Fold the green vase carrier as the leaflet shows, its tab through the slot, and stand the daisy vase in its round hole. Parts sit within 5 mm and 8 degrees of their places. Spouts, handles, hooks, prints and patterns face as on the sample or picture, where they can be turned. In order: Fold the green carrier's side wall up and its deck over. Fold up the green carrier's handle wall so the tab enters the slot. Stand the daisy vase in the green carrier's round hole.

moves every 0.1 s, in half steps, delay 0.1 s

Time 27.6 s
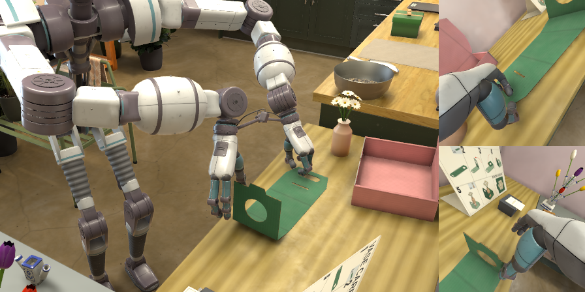C532 R504693493518598499460507409106t521495653i530621655m506621655e400615483 L565729578504600501445502583009t525464633i528424637m509444578e533634707

R452534433504500499500 Lt503485493i502514492
R453544435
R458552441502500499500
R463558446503500497500
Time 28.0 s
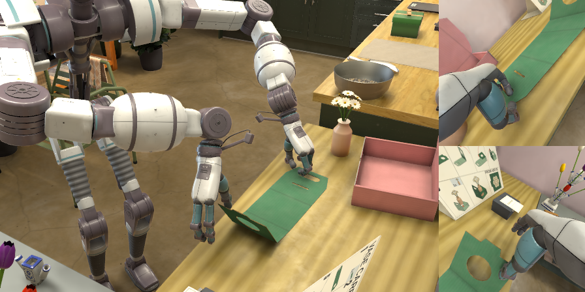C532 R496701480519598502460509409106t521495653i530621655m506621655e390618478 L565729578504600501445502583009t525464633i529424636m509444578e533634707

R468564456
R472566465
R482556474
R488538482
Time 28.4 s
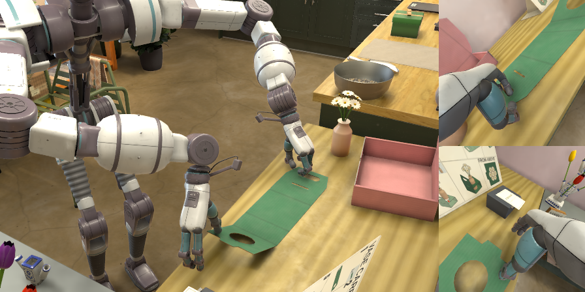C532 R489714472520598503460511409106t521495653i530621655m506621655e382624476 L565729578504600501445502583009t526464633i529424636m509444578e533634707

R497506495502500499500
R505474505507500496500
R509448513512500495500
R510438515517500492500
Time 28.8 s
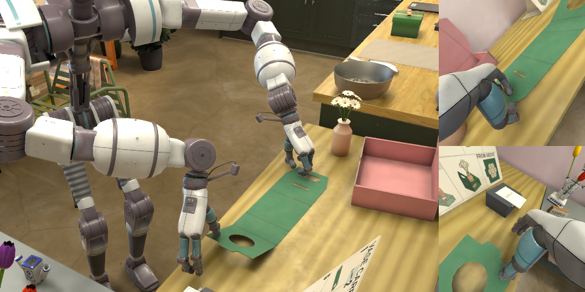C532 R489712472522597508461517410106t521495653i530621655m506621655e379624475 L565729578504600501445502583009t526464633i529424636m509444578e533634707

R509442513521500491500
R505454505525500490500
R501468498528500487500
R497480495526500488500
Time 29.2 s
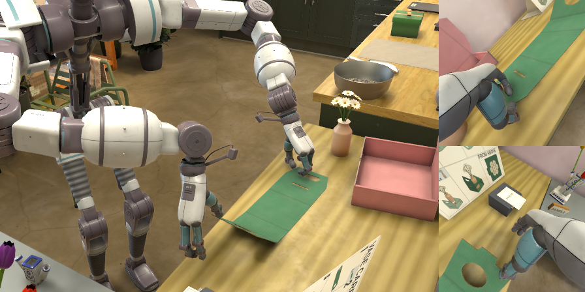C532 R491702474528593522462532413106t521495653i530621655m506621655e375622473 L565730578504600501445502583009t526464633i529424636m509444578e533634707

R497492495517500492500
R499496498
hold
hold
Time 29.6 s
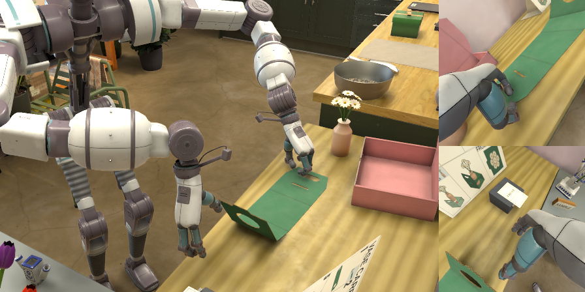C532 R491700474533589531464542417106t521495653i530621655m506621655e369623472 L565729578504600501445502583009t526464633i529424636m509444578e533634707

hold
R500500500
R501500502
R501502502
hold
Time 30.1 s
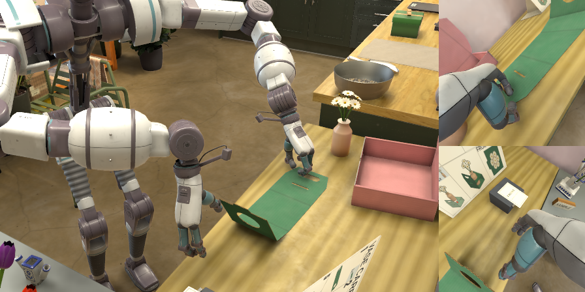C532 R491700474533589531464542417106t521495653i530621655m506621655e369623472 L565729578504600501445502583009t526464633i529424636m509444578e533634707

hold
hold
R505518512507500498500
R512536524511500497500
